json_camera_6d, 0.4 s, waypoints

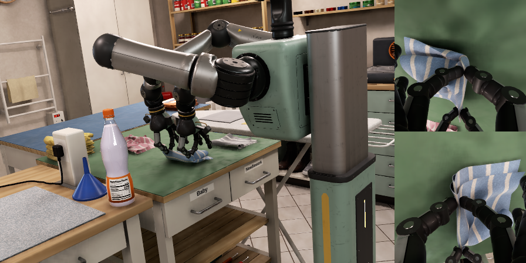R -109 65 1607, 25 91 32, 64 -40 65, 0, tips 0 -12 144, 23 78 145, 0 5 147, -23 77 145. L -23 76 1529, 8 88 48, -67 40 -62, 0, tips 0 14 144, 23 -77 145, 0 -3 144, -23 -77 145. Base. Camera 1347, -10 -97 -24
{"right": {"position": [-0.109, 0.065, 1.607], "rotation": [-0.728, -0.043, 0.685, 0.639, -0.405, 0.654], "gripper": 0.000, "thumb": [0.000, -0.012, 0.144], "index": [0.023, 0.078, 0.145], "middle": [0.000, 0.005, 0.147], "ring": [-0.023, 0.077, 0.145]}, "left": {"position": [-0.023, 0.076, 1.529], "rotation": [0.735, 0.270, -0.622, -0.673, 0.401, -0.621], "gripper": 0.000, "thumb": [0.000, 0.014, 0.144], "index": [0.023, -0.077, 0.145], "middle": [0.000, -0.003, 0.144], "ring": [-0.023, -0.077, 0.145]}, "base": [0.000, 0.000, 0.000]}

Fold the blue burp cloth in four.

{"right": {"position": [-0.118, 0.082, 1.600], "rotation": [-0.729, -0.047, 0.683, 0.640, -0.402, 0.655], "gripper": 0.000, "thumb": [0.000, -0.002, 0.140], "index": [0.023, 0.078, 0.145], "middle": [0.000, -0.012, 0.137], "ring": [-0.023, 0.078, 0.145]}, "left": {"position": [-0.032, 0.094, 1.522], "rotation": [0.735, 0.270, -0.622, -0.673, 0.400, -0.622], "gripper": 0.000, "thumb": [0.000, 0.006, 0.141], "index": [0.023, -0.078, 0.145], "middle": [0.000, 0.008, 0.139], "ring": [-0.023, -0.077, 0.145]}, "base": [0.000, 0.000, 0.000]}
